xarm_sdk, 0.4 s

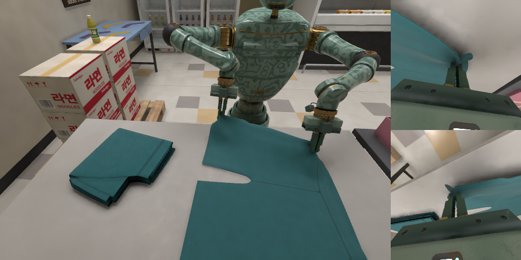R 510 -245 897, 33 -7 -94, 21 98 0, 6. L 677 101 865, 34 -3 -94, 11 99 1, 4. Base. Camera 1211 -300 1387, -76 -7 -65, -8 100 -2
right.set_servo_cartesian([510.2, -244.8, 896.7, 179.9, 19.6, 167.6])
right.set_gripper_position(48)
left.set_servo_cartesian([677.1, 101.4, 865.4, 179.3, 19.9, 173.6])
left.set_gripper_position(31)
base.move(0.0, 0.0, 0.0)

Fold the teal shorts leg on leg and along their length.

right.set_servo_cartesian([509.4, -243.3, 917.4, 180.0, 17.1, 167.7])
right.set_gripper_position(38)
left.set_servo_cartesian([674.8, 101.0, 876.5, 179.2, 17.2, 173.6])
left.set_gripper_position(10)
base.move(-0.1, 0.0, 0.0)
